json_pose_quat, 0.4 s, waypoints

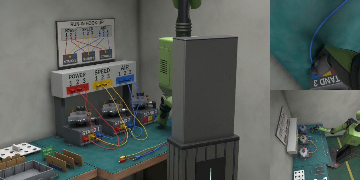R 683 -245 41, 90 -34 -26, -14 34 -93, 1, tips 15 35 124, 16 58 125, 7 45 63, -11 44 55. Base. Camera -1448 896 733, 89 -40 -21, -41 -91 -1
{"arm": {"position": [0.683, -0.245, 0.041], "rotation": [0.412, -0.357, 0.709, -0.448], "gripper": 0.001, "thumb": [0.015, 0.035, 0.124], "index": [0.016, 0.058, 0.125], "middle": [0.007, 0.045, 0.063], "ring": [-0.011, 0.044, 0.055]}, "base": [0.000, 0.000, 0.000]}

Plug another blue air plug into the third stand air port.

{"arm": {"position": [0.686, -0.243, 0.042], "rotation": [0.417, -0.354, 0.706, -0.449], "gripper": 0.000, "thumb": [0.017, 0.047, 0.120], "index": [0.018, 0.046, 0.121], "middle": [0.006, 0.045, 0.063]}, "base": [0.000, 0.000, 0.001]}
